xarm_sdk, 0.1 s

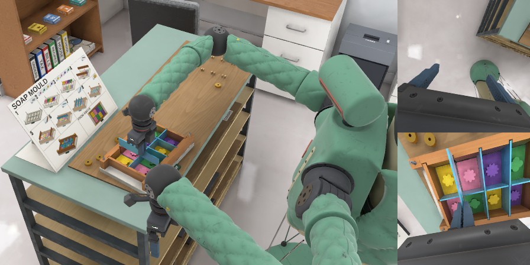R 713 108 105, 4 -1 -100, -22 -98 0, 2. L 467 509 263, 0 0 -100, 0 -100 0, 110. Base. Camera 202 1159 1289, 20 -70 -68, -95 -32 5
right.set_servo_cartesian([712.9, 108.3, 104.8, 179.9, -2.4, -12.8])
right.set_gripper_position(16)
left.set_servo_cartesian([466.6, 509.3, 263.1, 179.9, 0.1, 0.0])
left.set_gripper_position(850)
base.move(0.0, 0.0, 0.0)

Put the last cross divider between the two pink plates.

right.set_servo_cartesian([713.8, 108.7, 102.6, 179.9, -2.4, -12.8])
right.set_gripper_position(0)
left.set_servo_cartesian([466.6, 509.5, 263.0, 180.0, 0.1, 0.0])
